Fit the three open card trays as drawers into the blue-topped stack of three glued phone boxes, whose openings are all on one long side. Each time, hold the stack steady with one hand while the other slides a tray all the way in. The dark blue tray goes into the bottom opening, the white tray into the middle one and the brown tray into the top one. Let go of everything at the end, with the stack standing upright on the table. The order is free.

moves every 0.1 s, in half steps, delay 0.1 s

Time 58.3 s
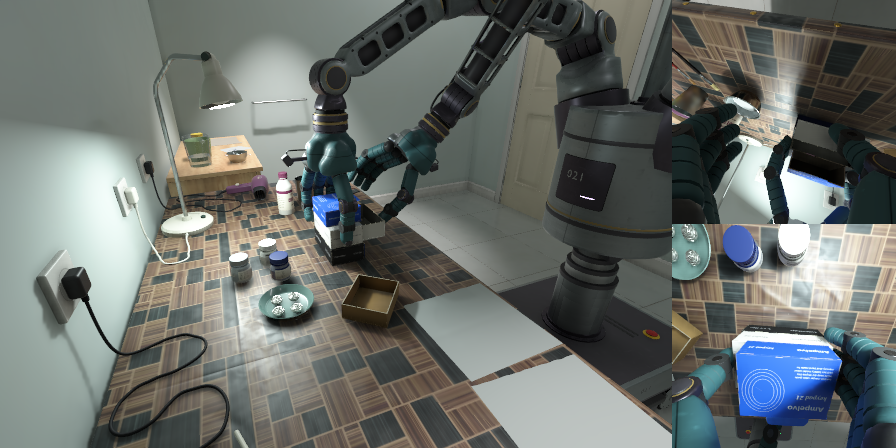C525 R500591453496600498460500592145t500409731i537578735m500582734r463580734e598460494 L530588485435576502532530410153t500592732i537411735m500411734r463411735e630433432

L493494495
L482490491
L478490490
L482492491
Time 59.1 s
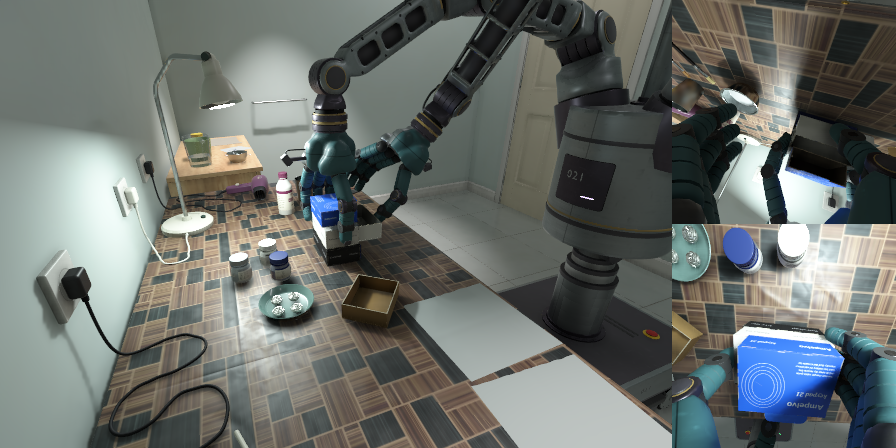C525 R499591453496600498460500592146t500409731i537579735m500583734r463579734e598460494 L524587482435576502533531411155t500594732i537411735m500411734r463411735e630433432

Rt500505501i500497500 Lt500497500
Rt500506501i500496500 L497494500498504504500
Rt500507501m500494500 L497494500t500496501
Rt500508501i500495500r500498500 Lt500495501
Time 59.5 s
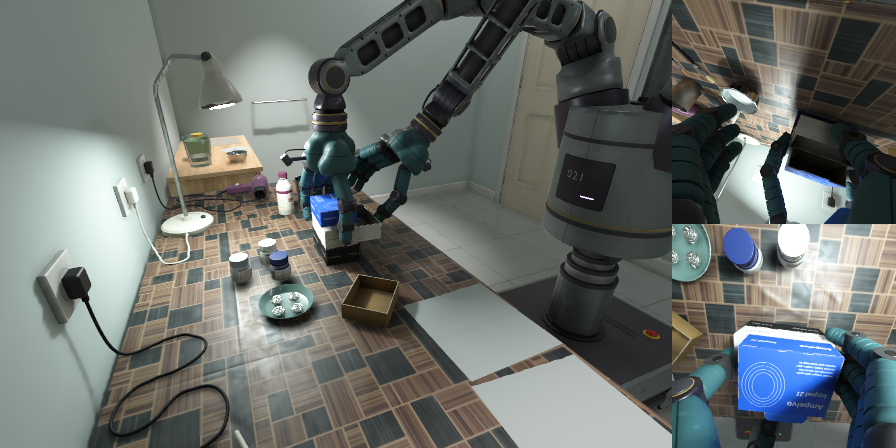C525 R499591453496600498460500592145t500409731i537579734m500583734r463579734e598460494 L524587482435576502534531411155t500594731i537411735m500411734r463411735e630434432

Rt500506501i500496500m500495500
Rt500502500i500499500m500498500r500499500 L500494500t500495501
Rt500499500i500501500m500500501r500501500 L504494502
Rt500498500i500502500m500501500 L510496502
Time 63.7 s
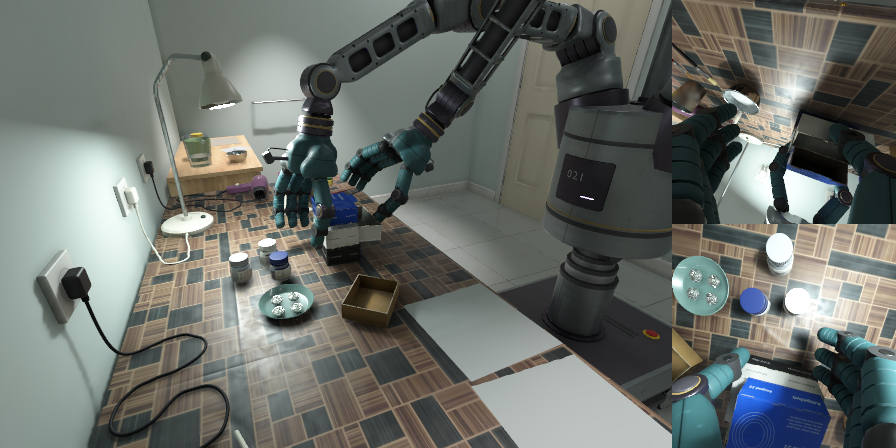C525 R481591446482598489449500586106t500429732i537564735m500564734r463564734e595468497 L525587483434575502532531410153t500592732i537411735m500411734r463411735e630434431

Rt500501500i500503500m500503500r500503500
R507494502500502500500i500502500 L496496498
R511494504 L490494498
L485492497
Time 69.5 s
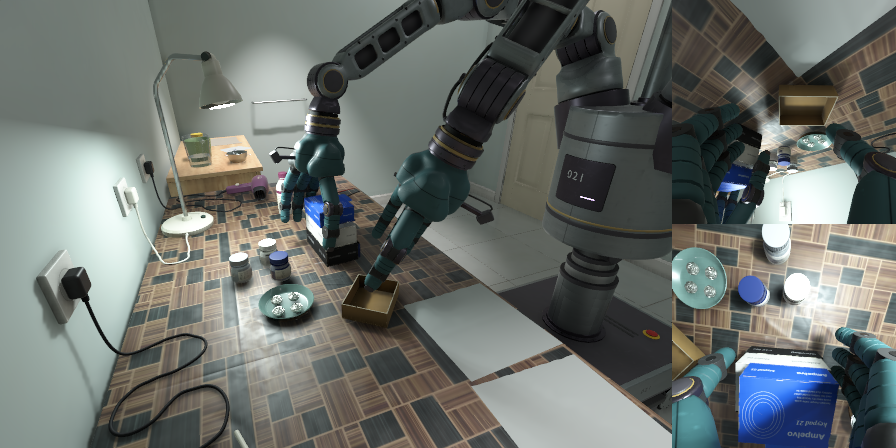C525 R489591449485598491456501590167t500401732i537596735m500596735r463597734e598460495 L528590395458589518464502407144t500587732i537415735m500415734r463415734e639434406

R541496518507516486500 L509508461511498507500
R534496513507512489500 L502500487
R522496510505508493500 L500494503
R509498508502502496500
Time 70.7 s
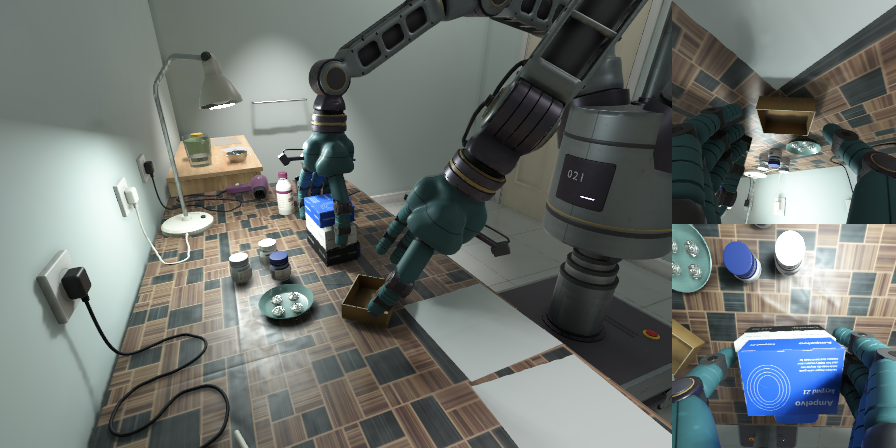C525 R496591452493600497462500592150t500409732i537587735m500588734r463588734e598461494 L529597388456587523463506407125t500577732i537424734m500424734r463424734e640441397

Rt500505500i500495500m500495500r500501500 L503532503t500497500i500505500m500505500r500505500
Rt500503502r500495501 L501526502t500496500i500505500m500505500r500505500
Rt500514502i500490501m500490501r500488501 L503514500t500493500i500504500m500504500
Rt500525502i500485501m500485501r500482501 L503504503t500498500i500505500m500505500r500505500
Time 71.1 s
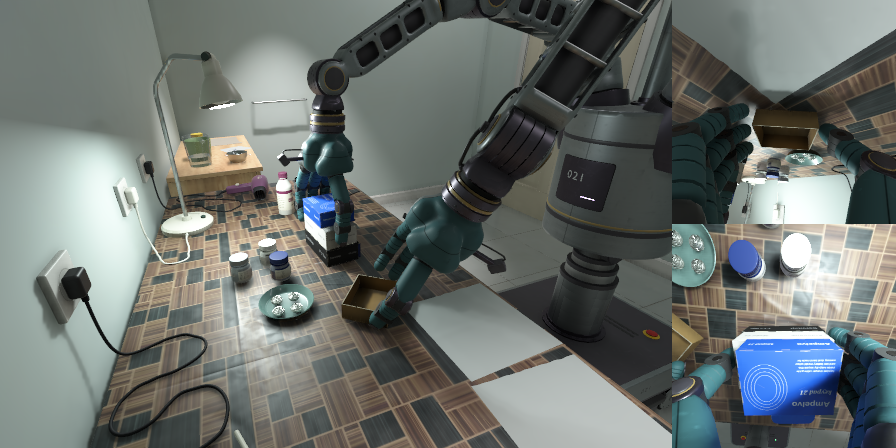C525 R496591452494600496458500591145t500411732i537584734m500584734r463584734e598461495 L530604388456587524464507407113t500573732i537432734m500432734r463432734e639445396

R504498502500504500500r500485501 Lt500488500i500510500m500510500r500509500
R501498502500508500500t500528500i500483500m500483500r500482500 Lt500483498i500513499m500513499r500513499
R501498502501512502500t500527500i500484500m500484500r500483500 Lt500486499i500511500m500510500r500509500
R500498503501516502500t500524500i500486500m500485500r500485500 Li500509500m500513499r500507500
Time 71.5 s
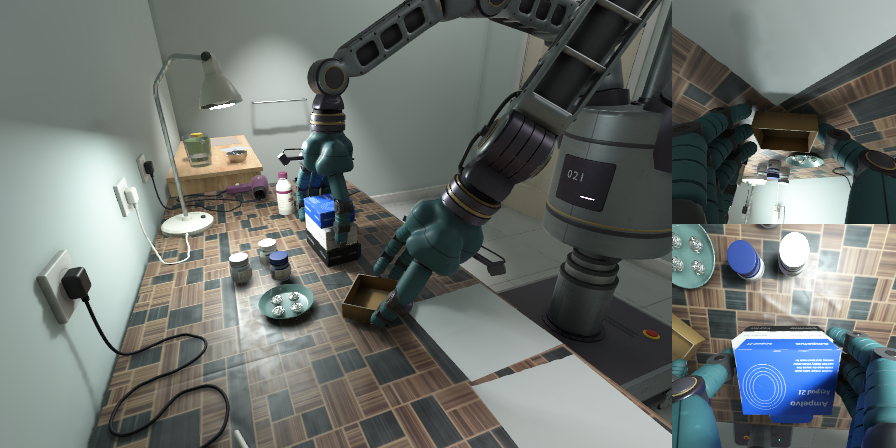C525 R496591452494600496461501592142t500411733i537581735m500582735r463582735e598461495 L530604388456587524464508407105t500567732i537439734m500434735r463443734e638446396

R503498503501514502500t500522500i500487500m500487500r500486500 Lt500494500i500504501m500512500r500502501
R503498503501512502500t500519500i500489500m500489500r500488500 Lt500497500i500502501m500511499r500499500
Rt500517501i500490500m500490500r500489500 Lt500498500i500501501
Rt500515501i500492500m500492500r500491500 Lt500499500i500500501m500509499r500497500
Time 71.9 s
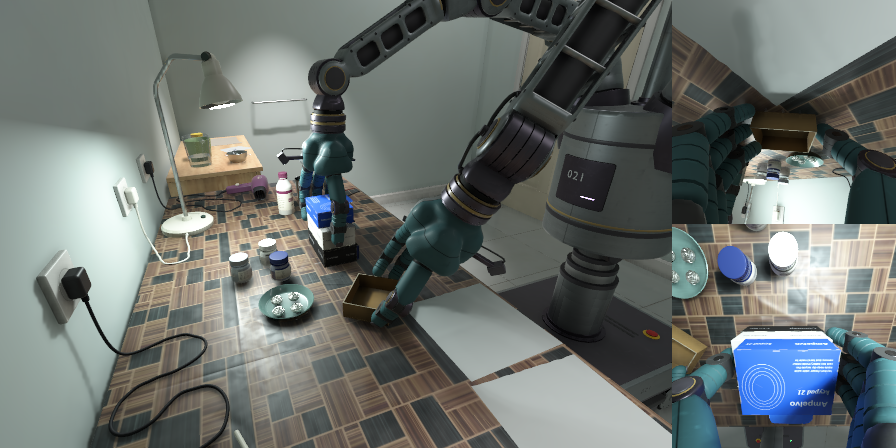C525 R496591452493600497470501595142t500410732i537581735m500581735r463581734e598460494 L530604388456587524464508407105t500567732i537440734m500434735r463446734e638446397

Rt500513501i500493500m500493500r500492500 Lt500499500m500508500r500497500
Rt500512501i500494500r500493500 Lt500499500
Rt500510501i500494500m500494500 L501498502t500499500m500507500
Rr500494500 L503478503t500499500
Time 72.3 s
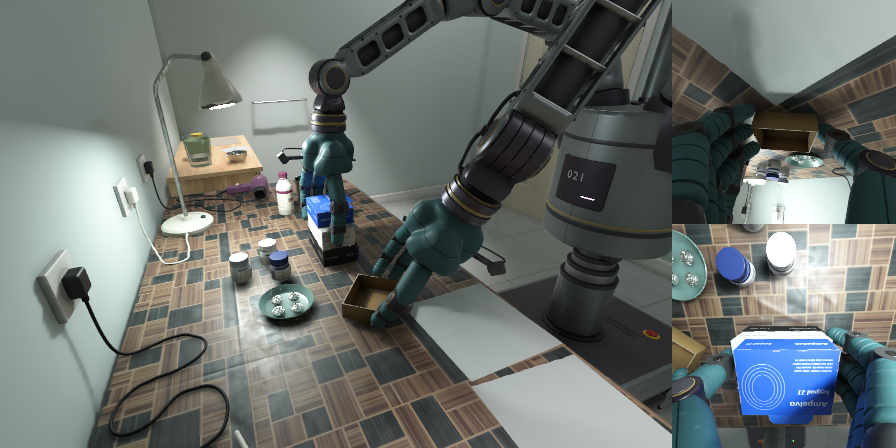C525 R496591452493600497470501595143t500410732i537581735m500581734r463581734e598460494 L530604388456587524464508407106t500570732i537440735m500435735r463443734e638446397

Rt500509501i500495500 L505454509497498503500t500499500r500499500e510472505
L514442538498492504500i500501500m500505500
L528448570498486504500
L536460592498482504500
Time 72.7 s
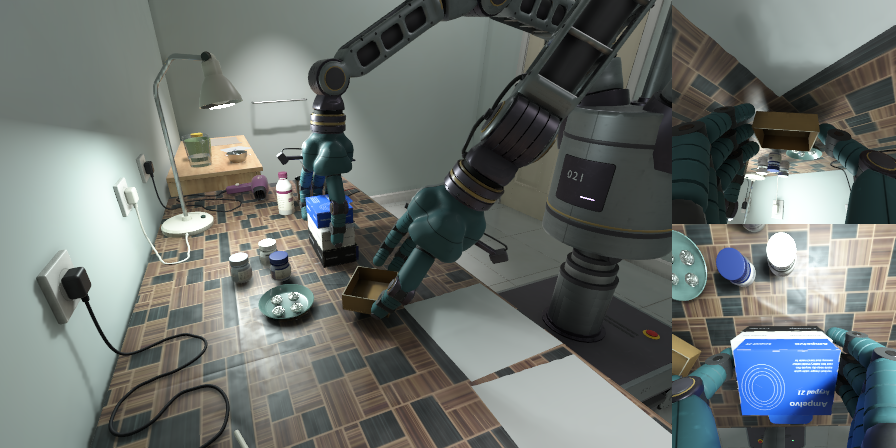C525 R496591452493600497470501595143t500410732i537581734m500581734r463581734e598460494 L531596393454586522468506406107t500571732i537440735m500436735r463442734e643435397

L537464597500480506500
L537468597502480506500
L539470595504480505500
L539470595504482505500e529502460
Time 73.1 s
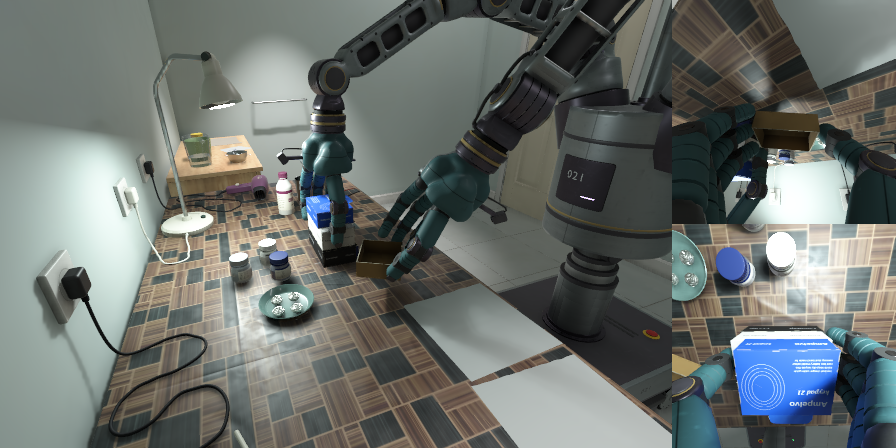C525 R496591452493600497470501595143t500410732i537581734m500581734r463581734e598461494 L539589412447584512483503401107t500571732i537441735m500436735r463442734e654427390

L537470600504482505500e515506477
L530468603504482505500e499508496
L521472603504482502500t500498500e481506518
L504476604503482500500e461504544
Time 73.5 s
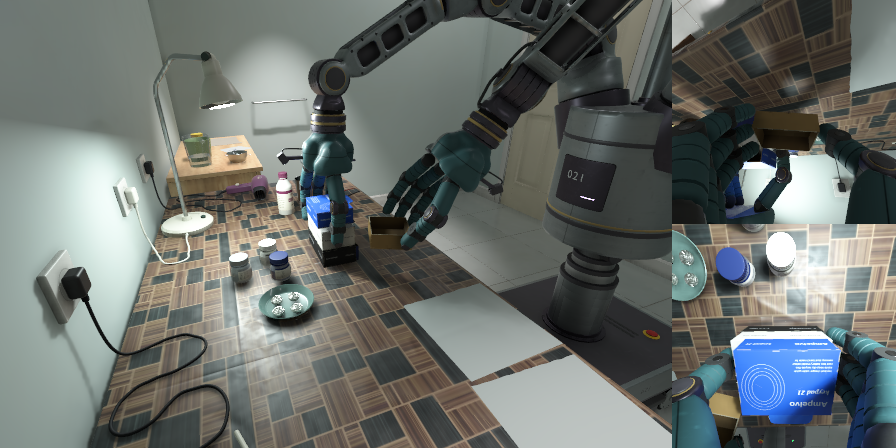C525 R496591452493600497470501595143t500410732i537581734m500581734r463581734e598461494 L545582432443582504499504400107t500571732i537441735m500436735r463442734e655427388

L490484606503482497500
L476488604503482495500
L466490599504482492500
L467492585502486493500
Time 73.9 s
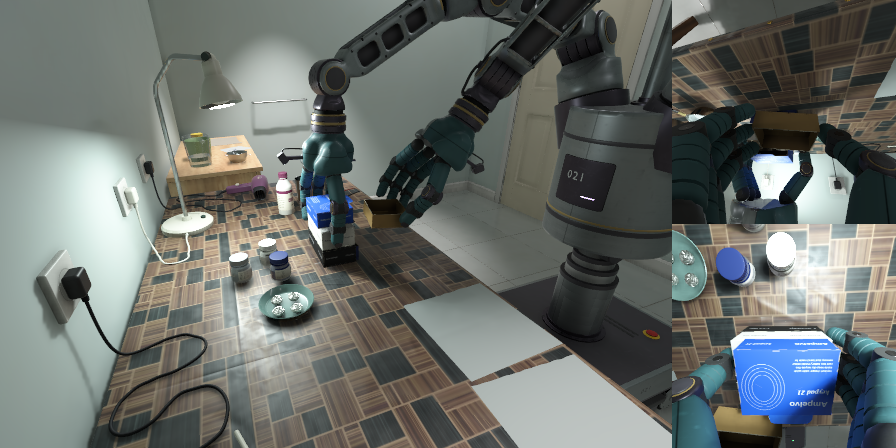C525 R496591452493600497470501595143t500410732i537581734m500581734r463581734e598460494 L543580453444583497513505401107t500571732i537441735m500436735r463442734e645427403

L475492566502490496500
L487494534502494499500
R502496499
hold
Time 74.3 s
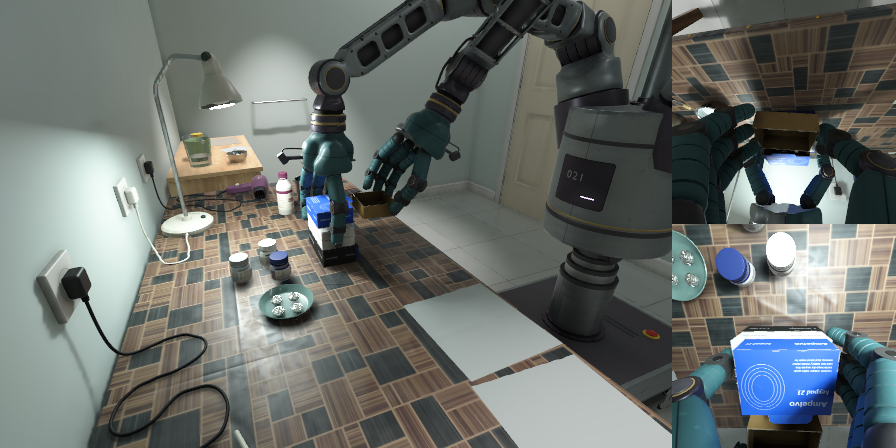C525 R496591452493600497470501595143t500409732i537581734m500581734r463581734e598460494 L538579464448585493521505402107t500571732i537441735m500436735r463442734e640428412

hold
hold
R503496503 L501496502
L494496500503500500500
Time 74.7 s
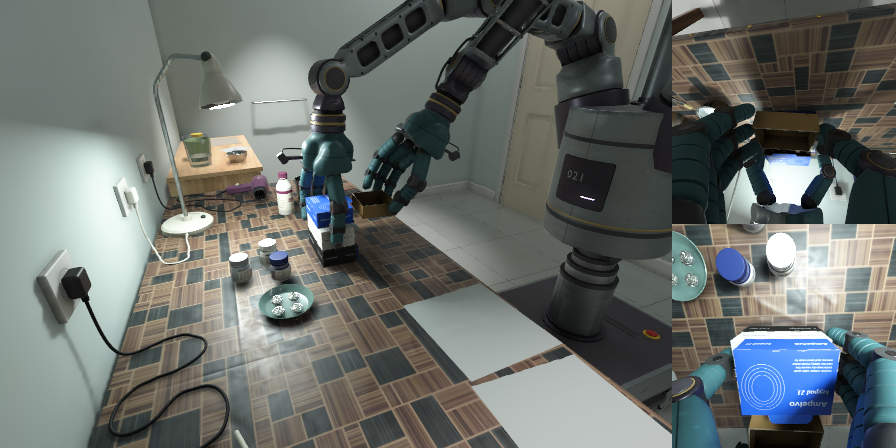C525 R496591452493600497470501595143t500409732i537581734m500581734r463581734e598461494 L538579464447585494520506402107t500571732i537441735m500436735r463442734e640428411

L482494494504502499500
L477494491504502499500
L484494493
R503496500 L492494496
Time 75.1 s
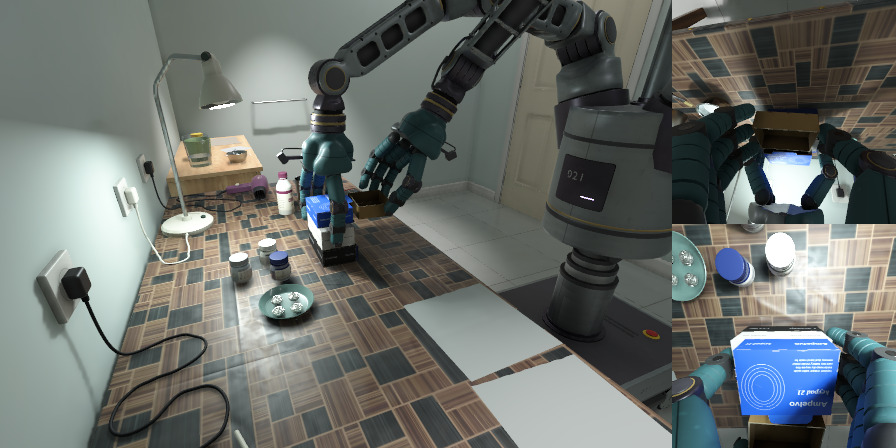C525 R496591452493600497470501595143t500409732i537581734m500581734r463581734e598460494 L534579463448585497519508402107t500571732i537441735m500436735r463442734e640429410

L496492498
L496492498
L494494500
L493498498
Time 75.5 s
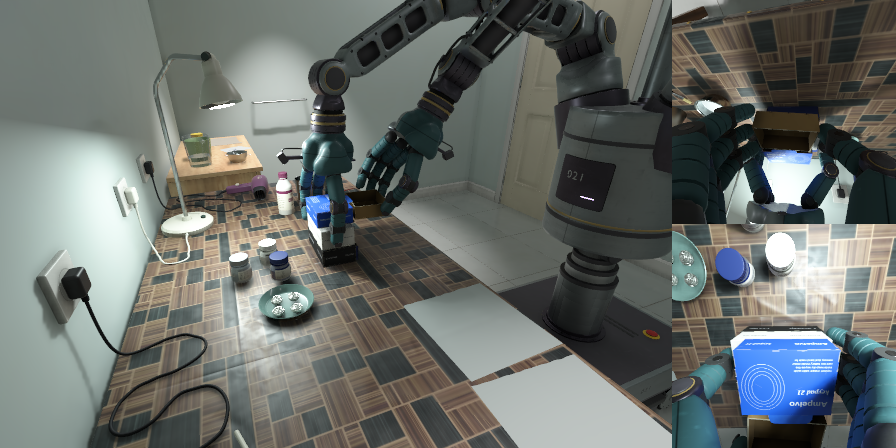C525 R496591452493600497470501595143t500409732i537581734m500581734r463581734e598460494 L533578463448585497519508402107t500571732i537441735m500436735r463442734e640429410

L496500498
L497500497
L497500497
L496500498
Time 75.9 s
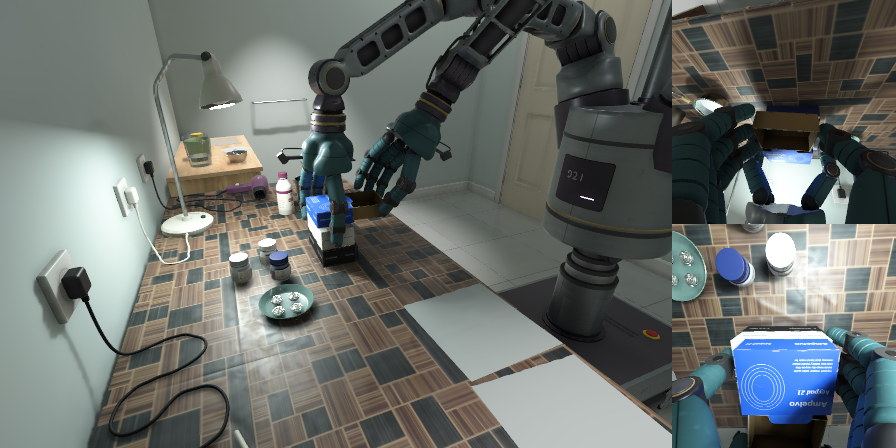C525 R496591452493600497470501595143t500409732i537581734m500581734r463581734e598460494 L531578462448585497519508402107t500571732i537441735m500436735r463442734e639430410

L496498498
L495496497
L496496493
L498496491
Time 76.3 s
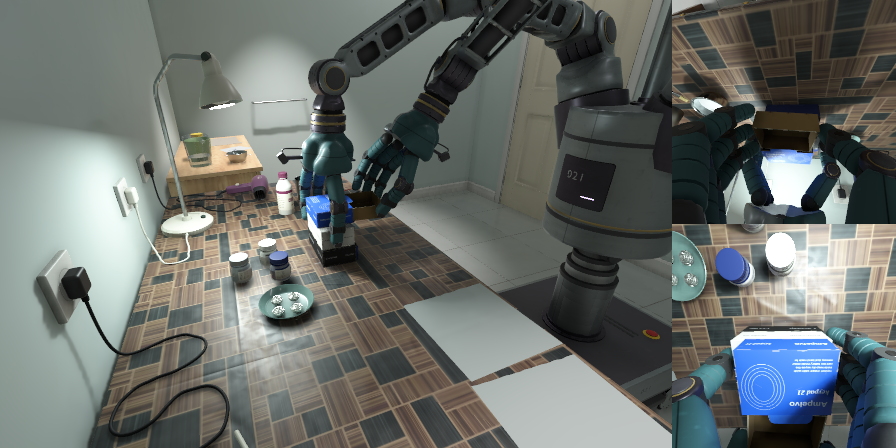C525 R496591452493600497470501595143t500409732i537581734m500581734r463581734e598460494 L530579461448585497519508402107t500571732i537441735m500436735r463442734e639431410

L495496494
L490496498500498500500
L486496499500496500500
L483496501500492500500
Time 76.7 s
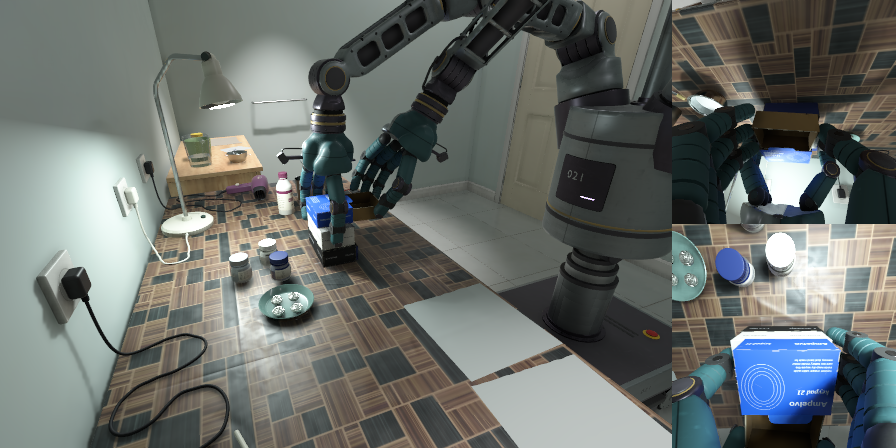C525 R496591452493600497470501596143t500409732i537581734m500581734r463581734e598460494 L528579460448585496520508402107t500571732i537441735m500436735r463442734e638431411

L479496502500490500500
L480496504498488501500
L483496504500490503500
L490496503
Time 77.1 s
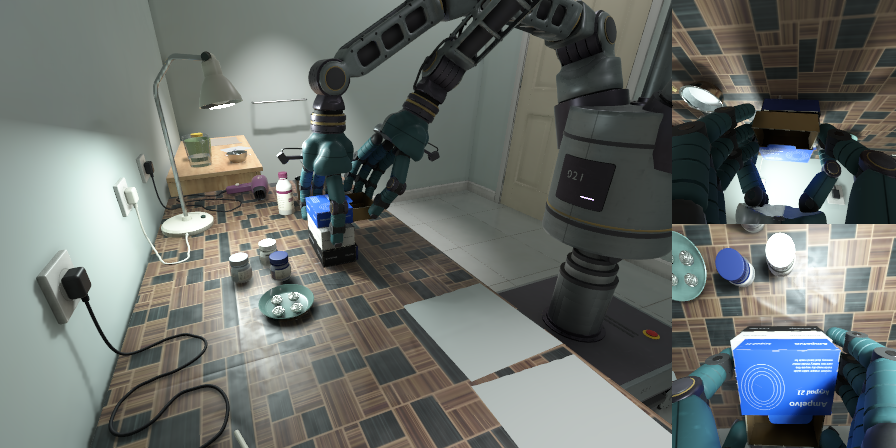C525 R496591452493600497470501595143t500409732i537581734m500581734r463581734e598460494 L523579461448585493527508404107t500571732i537441735m500436735r463442734e635433415

hold
hold
R503496500 L503496500
hold
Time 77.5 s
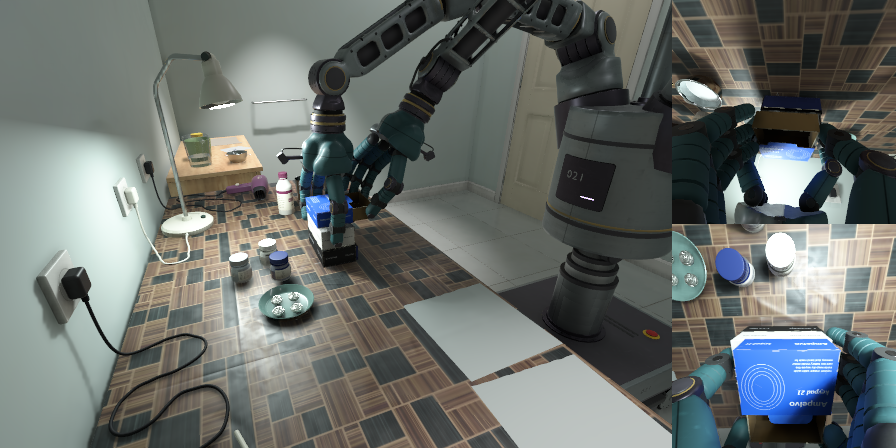C525 R496591452493600497470501595143t500409732i537581734m500581734r463581734e598460494 L522579461448585492528508404107t500571732i537441735m500436735r463442734e635434415

Lt500499500m500503500
Lt500499500m500501500
Lt500501500i500499500m500499500r500499500
Lt500502500i500498500m500498500r500498500
Lt500503500i500497500m500498500r500497500
Lt500503500i500496500m500497500r500496500
Lt500507500i500489500m500492500r500488500
Lt500505500i500488500r500487500
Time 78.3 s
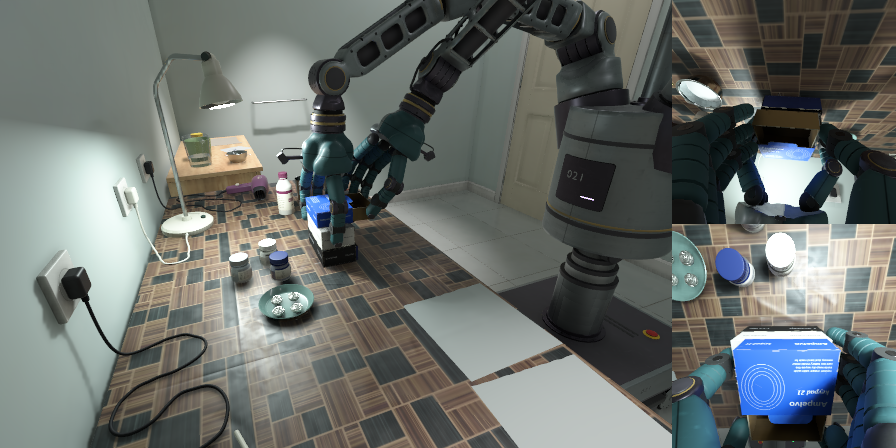C525 R496591452493600497470501595143t500409732i537581734m500581734r463581734e598460494 L522579461448585492528508404113t500574732i537437735m500433735r463439734e635434415

Lt500502500
Lt500499500r500495500
L513496502t500498500
L533494508
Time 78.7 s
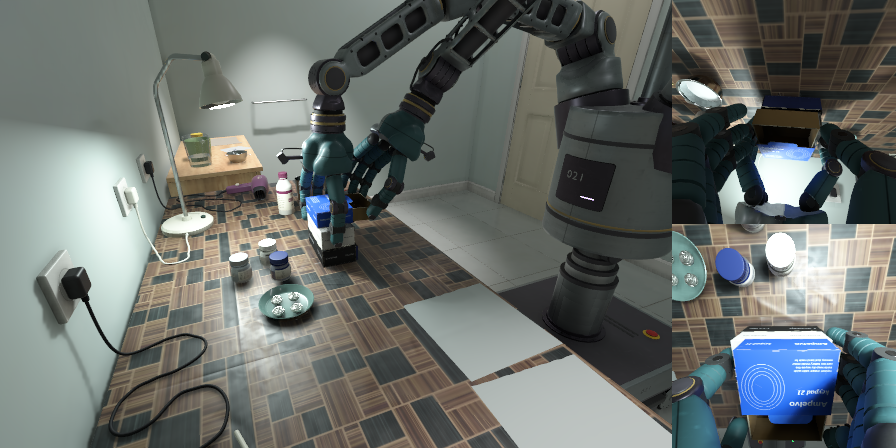C525 R496591452493600497470501595143t500409732i537581734m500581734r463581734e598460494 L522579461448585492528509404122t500577732i537427735m500427735r463427734e635433415

L551494517500498500500e507490496
L559494523501498502500e508490494
L544496536507498505500
L510498555516496513500
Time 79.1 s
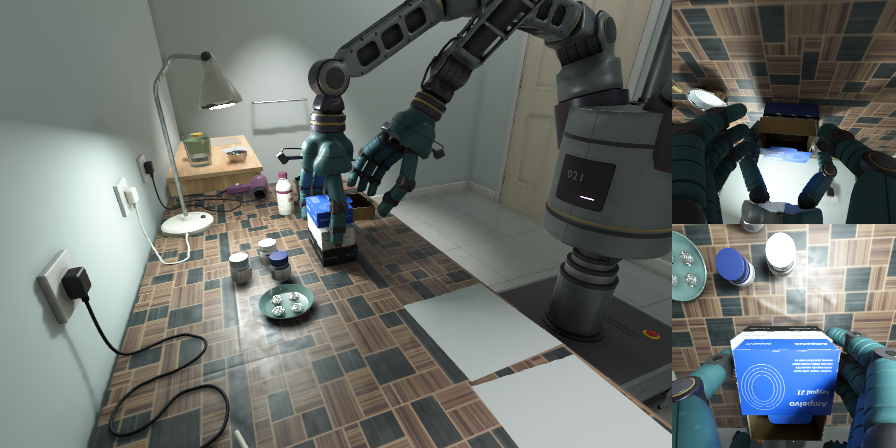C525 R496591452493600497470501595143t500409732i537581734m500581734r463581734e598461494 L532578465446584492529510405122t500577732i537427735m500427735r463427734e638430413

L481502571523496517500
L472504569522496520500
L469500550520498517500
L468498522
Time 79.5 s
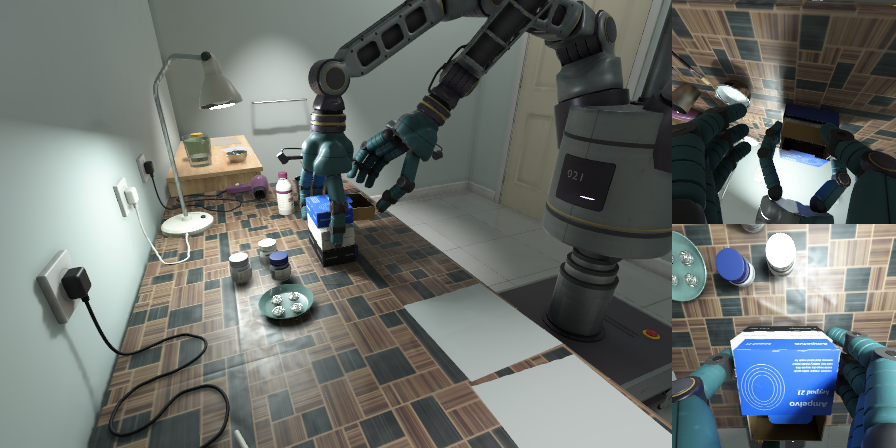C525 R496591452493600497470501595143t500409732i537581734m500581734r463581734e598460494 L528579478437578502530527409122t500576732i537427735m500427735r463427734e634439411

L462496495504502505500
L454494486
L450494482
L450494482
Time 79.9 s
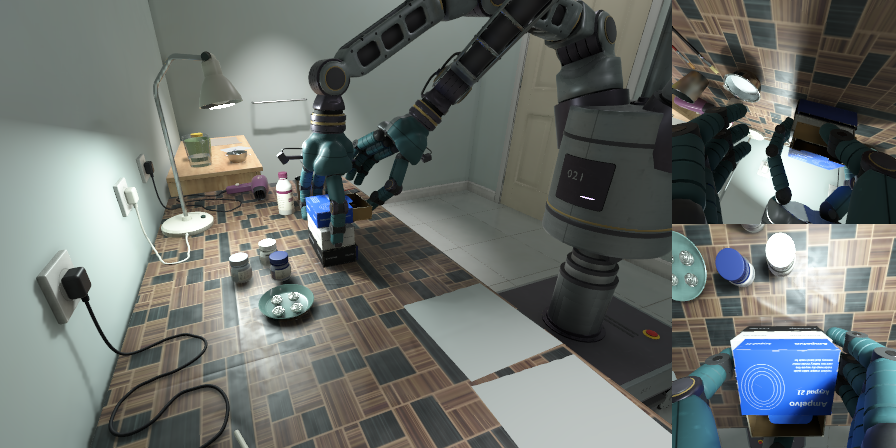C525 R496591452493600497470501595143t500409732i537581734m500581734r463581734e598460494 L519578478435576504529530409122t500576732i537426735m500427735r463427734e633441411

L456494485
L467494489
L478494493
L488494495
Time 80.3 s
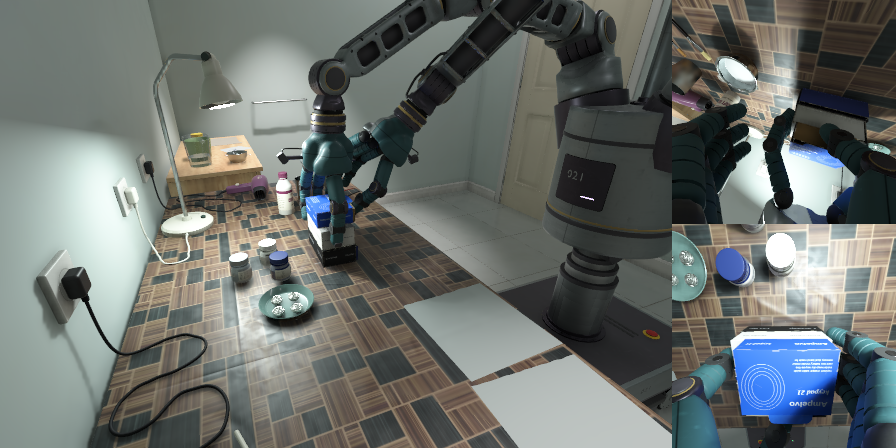C525 R496591452493600497470501595143t500409732i537581734m500581734r463581734e598460494 L510578475435576505529530409121t500576732i537426735m500427735r463427734e631442413

L489494496
hold
hold
hold
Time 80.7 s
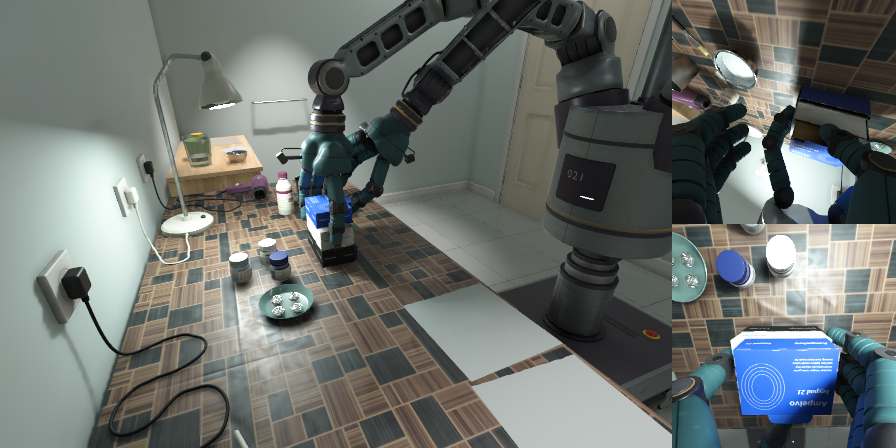C525 R495591452493600497470501595143t500409732i537581734m500581734r463581734e598461494 L509578475435576504530530410121t500576732i537426735m500427735r463427734e631442414

L508498501501502504500
L520502504
L535518507
L542536509500502503500
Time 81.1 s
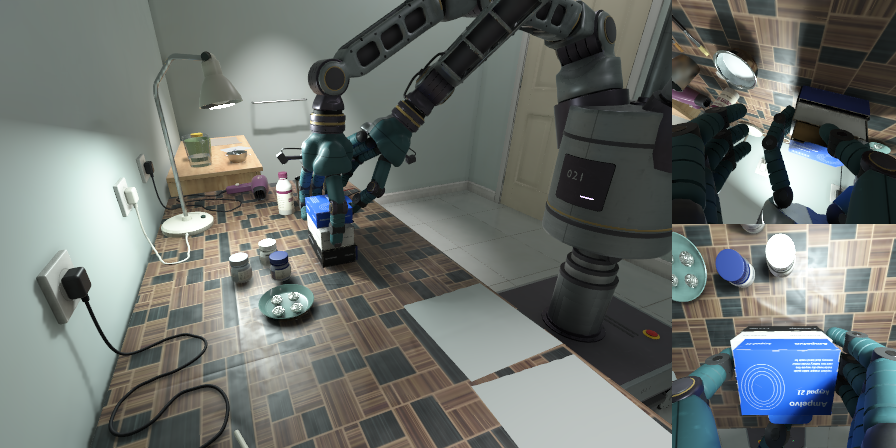C525 R496591452493600497470501596143t500409732i537581734m500581734r463581734e598460494 L511579475434575504529531410121t500576732i537426735m500427735r463427734e631443412

L532568504
L513590500
L494588492
R501498502502500499500 L487566490
